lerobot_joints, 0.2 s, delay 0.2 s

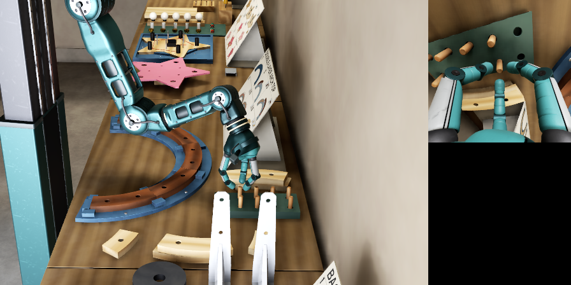R joints 9 16 102 -18 -82 -155, 507 -101 919, 0 0 -100, -80 60 0, 27, tips 0 -21 152, 19 11 152, -19 11 152. Torso joints 743. Base. Camera 635 -1575 1788, -12 88 -45, 99 15 2
{"j1.pos": 9.0, "j2.pos": 15.8, "j3.pos": 102.0, "j4.pos": -17.6, "j5.pos": -81.5, "j6.pos": -155.5, "grip.pos": 18, "thumb_x.pos": 0.0, "thumb_y.pos": -21.3, "thumb_z.pos": 152.2, "index_x.pos": 19.0, "index_y.pos": 11.0, "index_z.pos": 152.4, "middle_x.pos": -19.1, "middle_y.pos": 11.0, "middle_z.pos": 152.3, "t1.pos": 742.8, "forward.pos": 0.0, "left.pos": 0.0, "turn_left.pos": 0.0}

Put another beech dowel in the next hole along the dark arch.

{"j1.pos": 9.0, "j2.pos": 15.0, "j3.pos": 98.9, "j4.pos": -17.8, "j5.pos": -77.8, "j6.pos": -154.2, "grip.pos": 10, "thumb_x.pos": 0.0, "thumb_y.pos": -16.3, "thumb_z.pos": 152.1, "index_x.pos": 13.9, "index_y.pos": 8.3, "index_z.pos": 152.4, "middle_x.pos": -14.1, "middle_y.pos": 8.4, "middle_z.pos": 152.2, "t1.pos": 742.9, "forward.pos": -0.1, "left.pos": 0.0, "turn_left.pos": 0.0}
